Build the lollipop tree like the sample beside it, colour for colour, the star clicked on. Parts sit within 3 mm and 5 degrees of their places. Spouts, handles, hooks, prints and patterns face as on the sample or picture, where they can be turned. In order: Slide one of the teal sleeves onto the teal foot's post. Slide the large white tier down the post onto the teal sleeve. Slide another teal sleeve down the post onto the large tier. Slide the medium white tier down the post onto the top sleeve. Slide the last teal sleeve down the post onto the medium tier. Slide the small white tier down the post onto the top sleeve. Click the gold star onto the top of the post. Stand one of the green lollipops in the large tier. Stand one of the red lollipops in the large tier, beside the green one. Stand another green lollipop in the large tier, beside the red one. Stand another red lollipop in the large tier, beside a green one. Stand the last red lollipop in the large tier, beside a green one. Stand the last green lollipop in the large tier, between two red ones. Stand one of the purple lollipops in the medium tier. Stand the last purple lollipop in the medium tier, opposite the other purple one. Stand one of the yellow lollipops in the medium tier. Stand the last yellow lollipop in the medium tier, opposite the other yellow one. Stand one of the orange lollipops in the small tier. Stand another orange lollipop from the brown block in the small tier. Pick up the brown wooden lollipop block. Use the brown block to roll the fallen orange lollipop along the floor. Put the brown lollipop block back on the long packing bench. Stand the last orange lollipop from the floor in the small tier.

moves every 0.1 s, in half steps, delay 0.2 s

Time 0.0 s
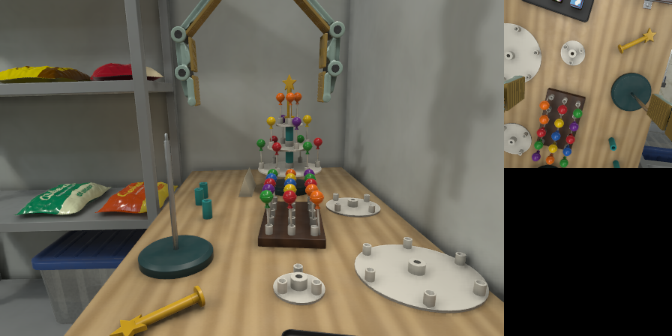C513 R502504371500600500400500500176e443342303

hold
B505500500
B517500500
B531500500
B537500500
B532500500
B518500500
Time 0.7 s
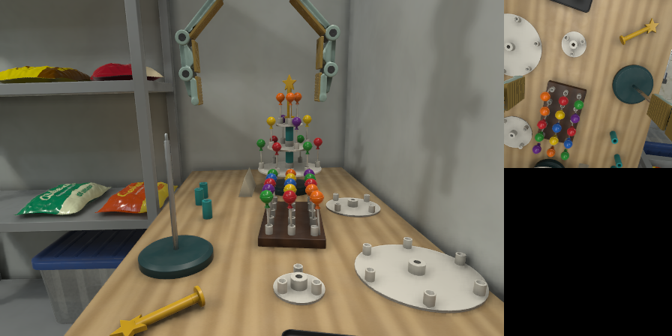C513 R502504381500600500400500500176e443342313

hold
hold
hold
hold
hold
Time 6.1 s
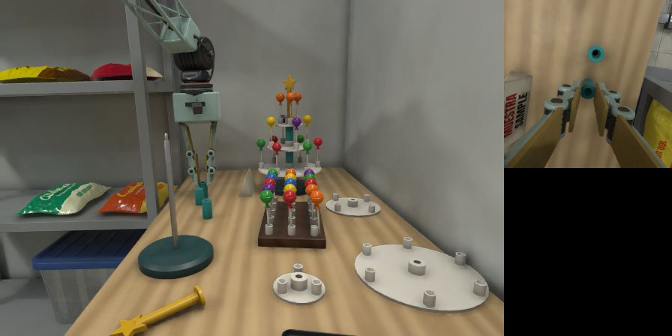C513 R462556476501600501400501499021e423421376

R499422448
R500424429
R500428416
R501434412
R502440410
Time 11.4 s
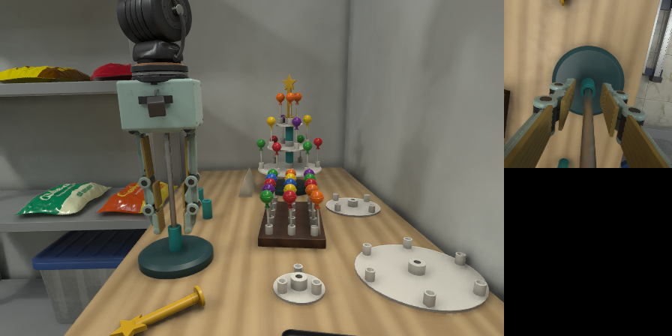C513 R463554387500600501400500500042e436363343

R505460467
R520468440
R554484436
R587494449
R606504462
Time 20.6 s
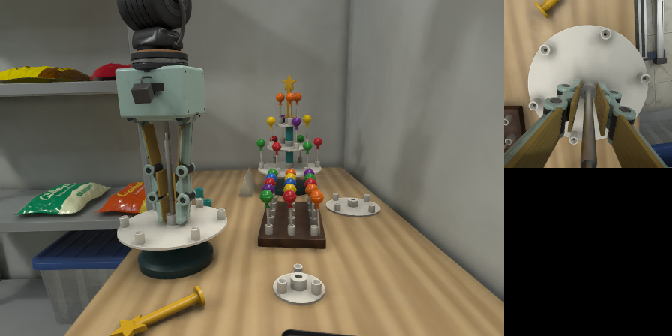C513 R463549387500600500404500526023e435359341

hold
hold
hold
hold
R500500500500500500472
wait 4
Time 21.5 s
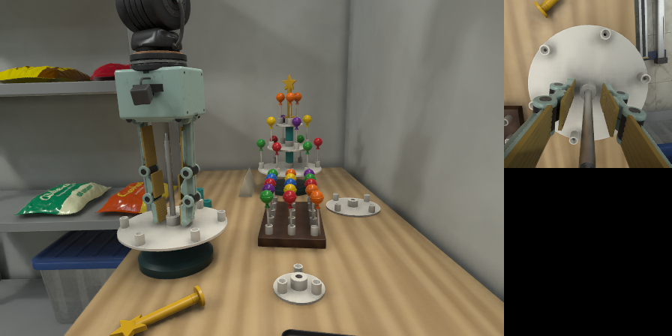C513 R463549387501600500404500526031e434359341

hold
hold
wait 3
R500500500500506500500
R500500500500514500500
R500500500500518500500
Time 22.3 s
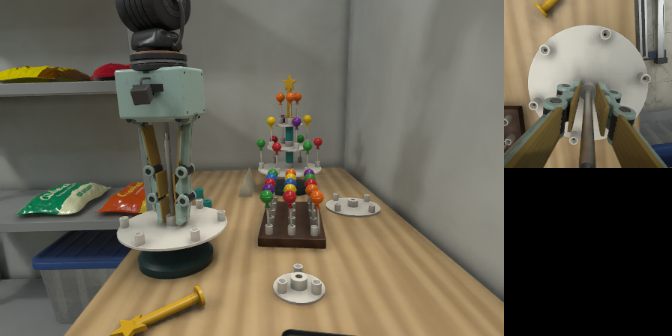C513 R463549387500600500404500527023e434359341

R500500500500518500519
R500500500500512500500
hold
hold
hold
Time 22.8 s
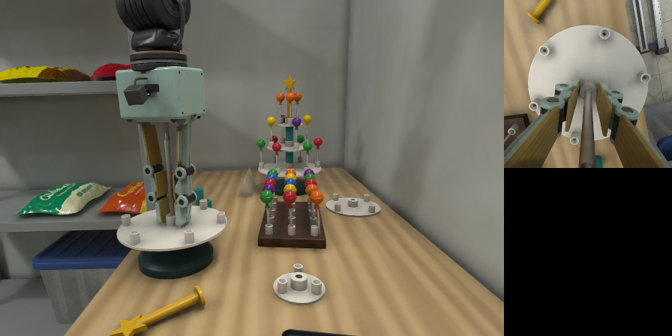C513 R463549387500600500408500539042e435359341

hold
R500500500500500500472
hold
hold
hold
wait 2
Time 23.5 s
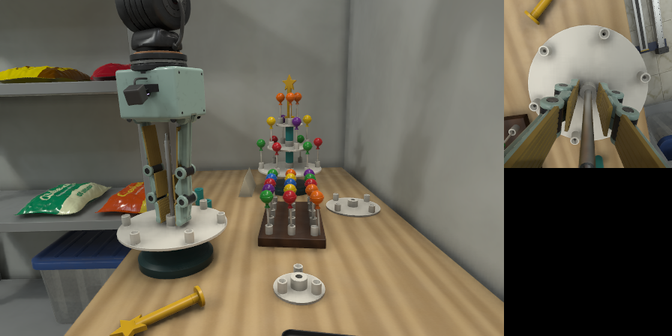C513 R463549387500600500408500539024e434359341

hold
R500500500500504500500
hold
hold
R500500500500500500519
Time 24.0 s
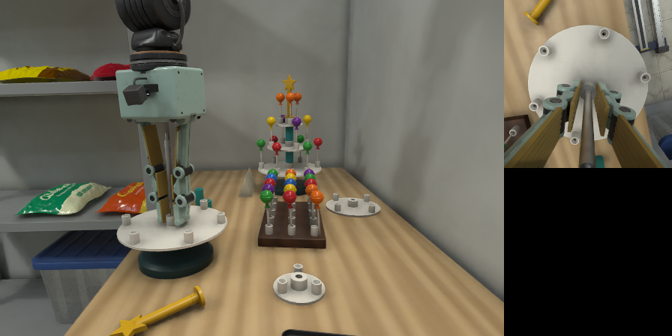C513 R463549387500600500409500541023e434359341

hold
hold
hold
hold
hold
hold
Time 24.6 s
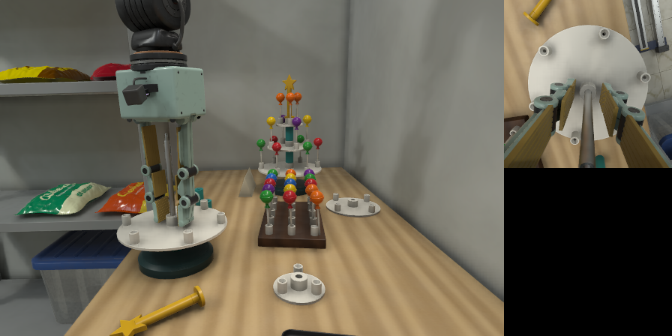C513 R463549387500600500409500541043e434359341

hold
R500484500
R502466506
R512458532
R521468565
R517484591
R505496607
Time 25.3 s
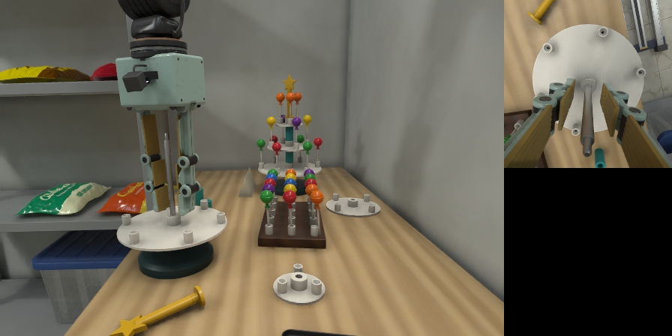C513 R464543391501600501409500541043e433357340

R497504616
R495506614
R491506616
R489506616
R488510614
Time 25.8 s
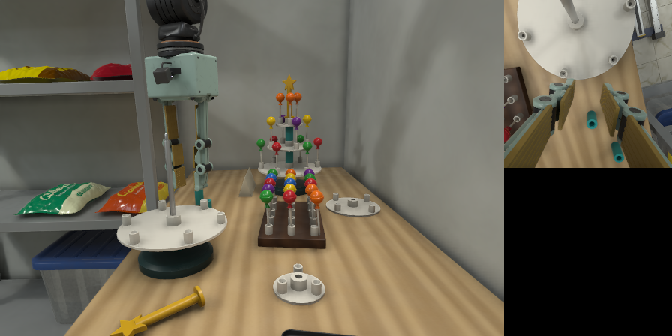C513 R465542420500600498409501541043e429371353

R490512614
R490518614
R489526608
R492538590
R493544567
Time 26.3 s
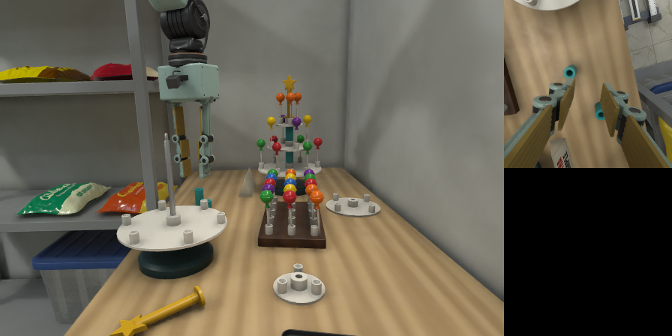C513 R462544450500600498409501541043e424392366

R497540539
R499530517
R499516504
R500506500
hold
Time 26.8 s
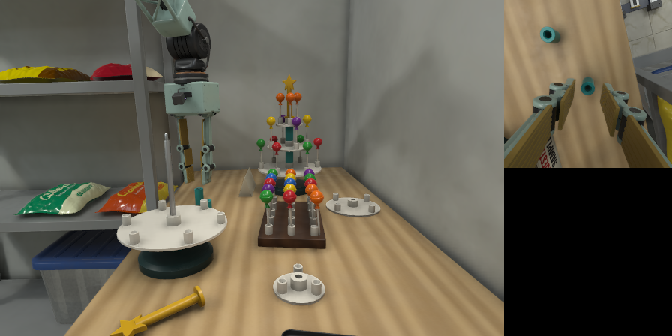C513 R461553462500600499409501541043e423405371

hold
R501508502501500502491
R502516501
R502526499
R500528500502500499500
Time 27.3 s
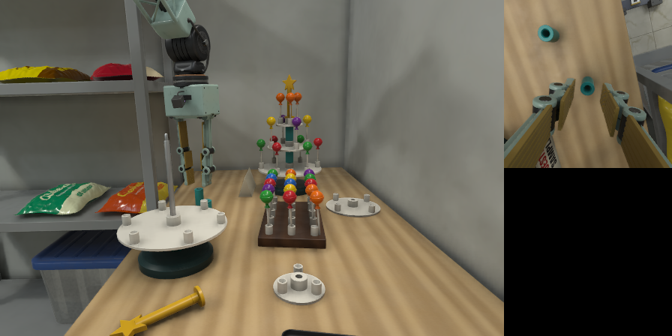C513 R461554462500600500409500541041e423404371

R500522500
R500514500
hold
hold
R500500500500500500482
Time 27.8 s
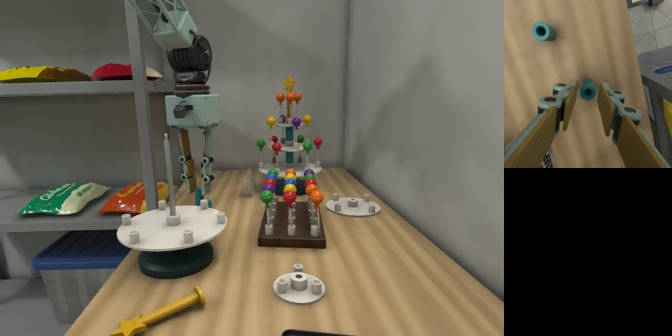C513 R461560462500600501409500541034e424408372

hold
hold
hold
hold
hold
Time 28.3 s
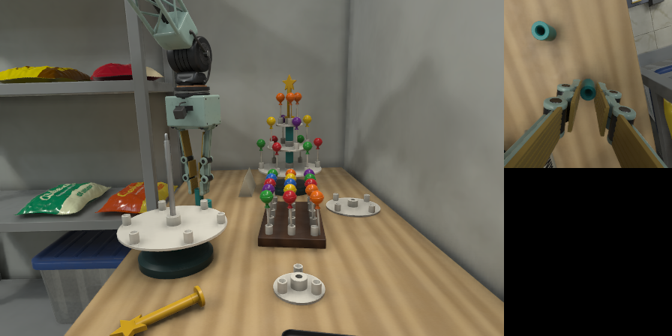C513 R461560462500600501409500541023e424408372

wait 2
R500486500
R501470496
R501450483
R500438466
R500428446
R502426429
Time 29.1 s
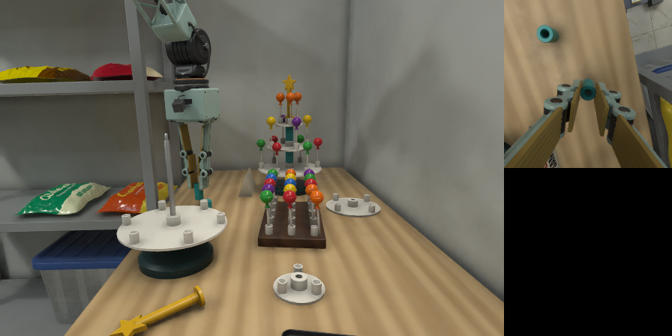C513 R461553460500600501409500541022e424398369

R501428418
R502430416
R502432416
R501436414
R501436414
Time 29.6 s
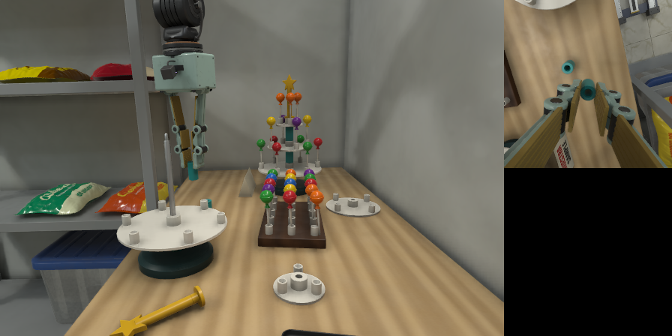C513 R461534440501600503409499541022e424370355

R501436414
R501434414
R501436414
R501436414
R502436416
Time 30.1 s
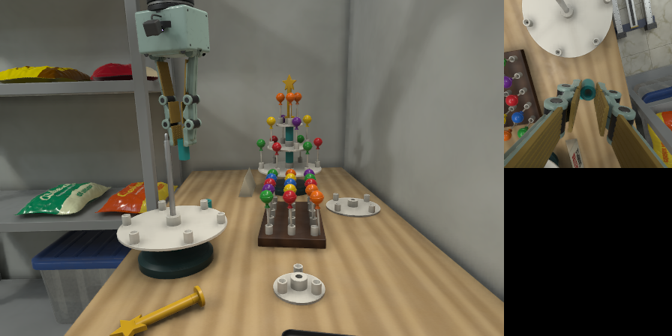C513 R462517417501600503409499541022e422348338

R503438413
R503444413
R502458422
R501472435
R500492458
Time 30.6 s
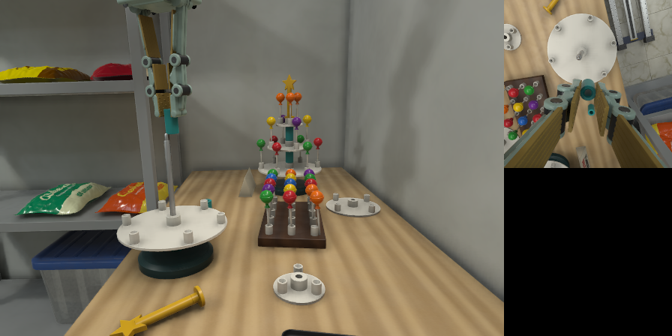C513 R462501395500600503409499541022e420330320

R500508479
hold
R502506499
hold
hold
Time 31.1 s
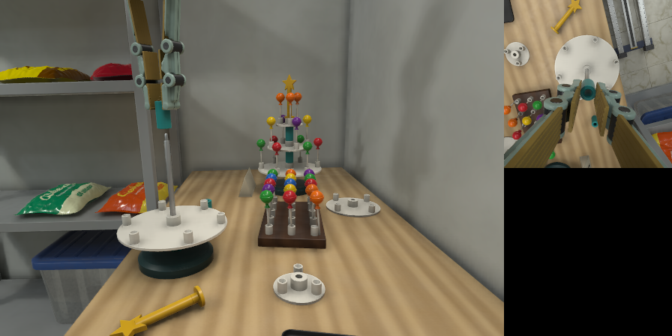C513 R462500387500600501409499541022e420329318

R502510499
R502520499
R502530501
R500532500
R500538500499500498500
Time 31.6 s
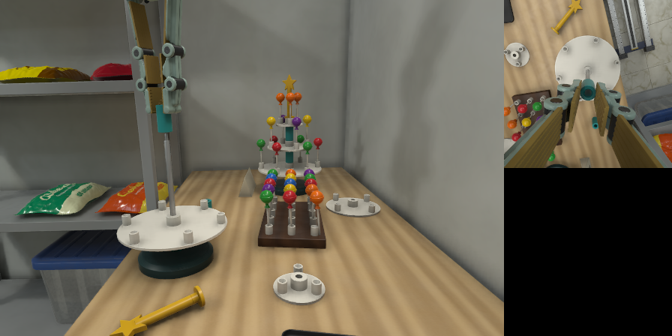C513 R463502387500600500409500541022e421330319

R500550500
R500568500
R500582500
R500588500
R500586500
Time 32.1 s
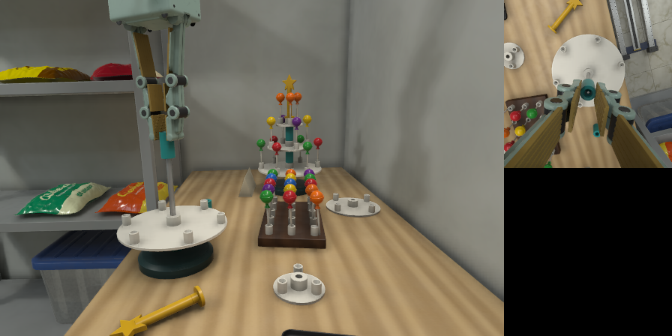C513 R463517387500600499409500541022e426340328

R500572500502500499500
R500558500
R499538498
R500524500502500499519
R500510500
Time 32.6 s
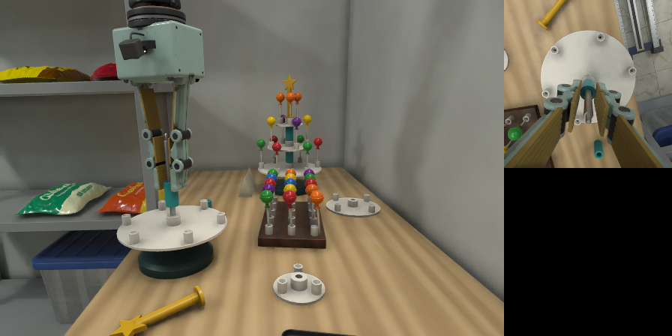C513 R463536387500600499409500541022e431351336

hold
hold
hold
R500500500
hold
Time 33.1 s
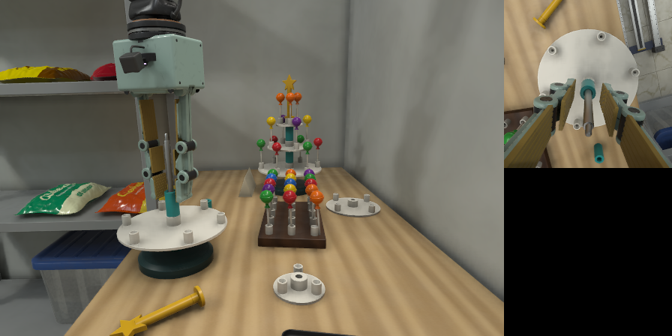C513 R463538387500600500409500541042e432352336

hold
R500482500
R502466506
R514460527501506498500
R533470553503510497500
R557484564503512497500
R576494565505514496500
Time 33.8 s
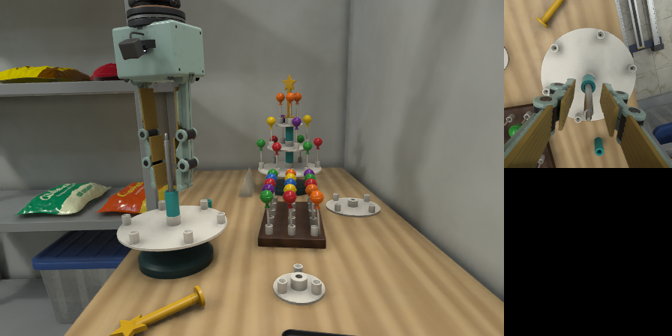C513 R464533389501600501409500542042e430349334

R587504561507514494500
R592504556507512494500
R593504553508512493500
R595504553508514493500
R595506551508512491500
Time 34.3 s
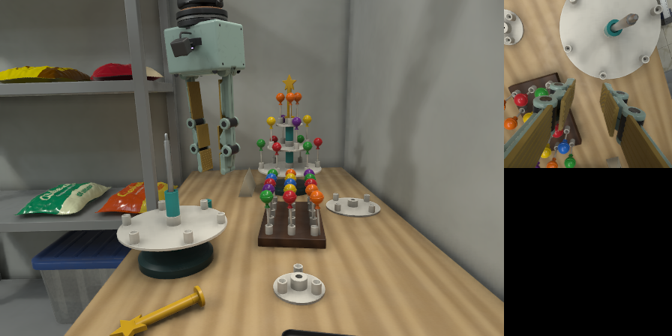C513 R486531407504600504416501554042e440360338

R595506553508512491500
R594506549508512491500
R594504549508514491500
R595506553508514491500
R597508552508512491500
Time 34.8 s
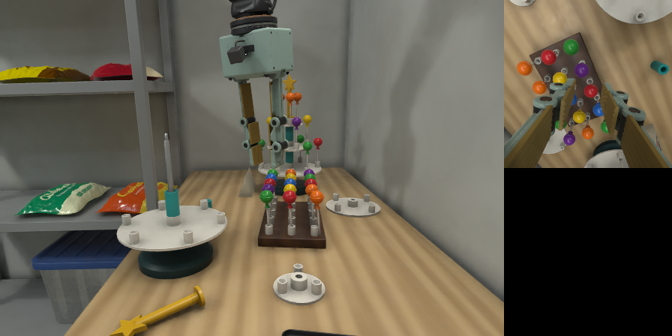C513 R508532419508599507422502563042e448371341

R597506550510512491500
R595506551510512491500
R595512551510514491500
R595522551510514491500
R592534548510516491500
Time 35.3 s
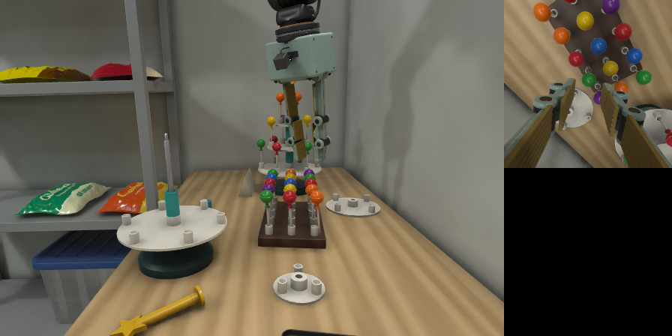C513 R536533434513599510431502573042e461395345

R585548546509516489500
R570570539509516489500
R553582532511516488500
R535582521509514489500
R521572513508510491500
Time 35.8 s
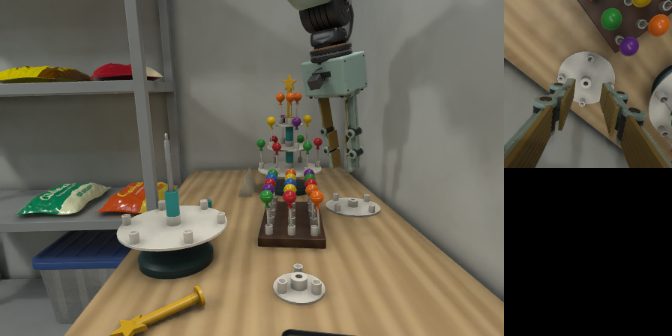C513 R557545445519597512443501582042e469427350

R508550506506506492500
R503532503
R499514502503502497500
hold
hold
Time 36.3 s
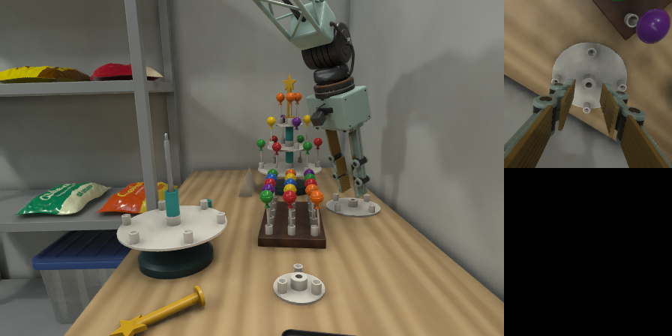C513 R561558447525596514449500586042e469435351

R500500500
R500504500500498500491
R500516500
R502526499501500498500
R502532499
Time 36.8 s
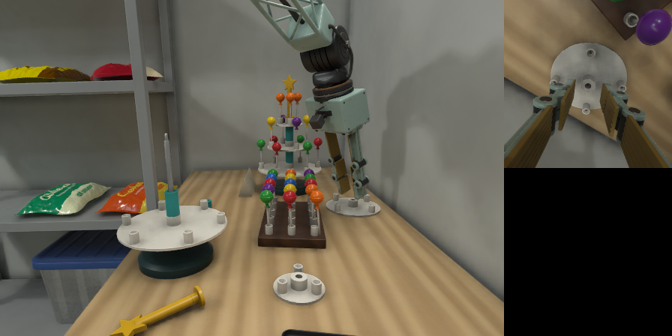C513 R561559447525596515449500586042e469435351

R500524500
R501512502
hold
R500498500
R500500500500500500481
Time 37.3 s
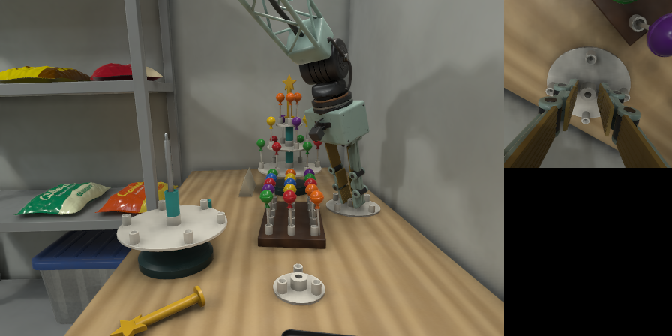C513 R561565447526595516449500586033e469438351

R500502500
hold
hold
hold
hold
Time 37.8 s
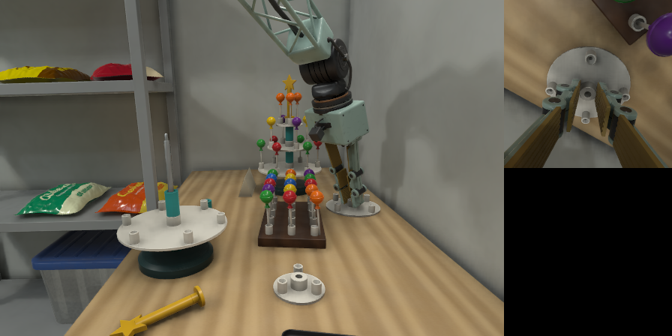C513 R561565447526595516449500586025e469438351

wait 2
R500488500
R500470500
R498442499500502500500
R494422495499504502500
R487406491499506502500
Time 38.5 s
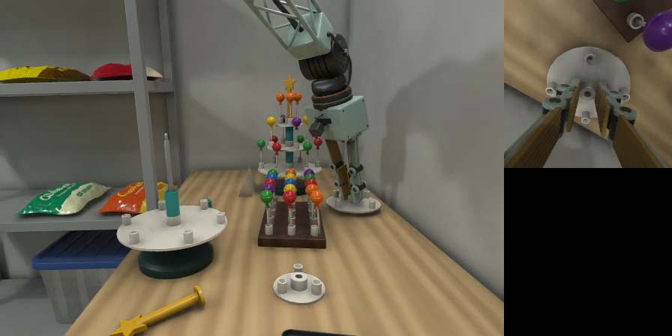C513 R561559447527595516449500586025e469432351

R477398486499508502500
R461398476498510501500
R449406469496510501500
R434420461497508503500
R426432455495508504500
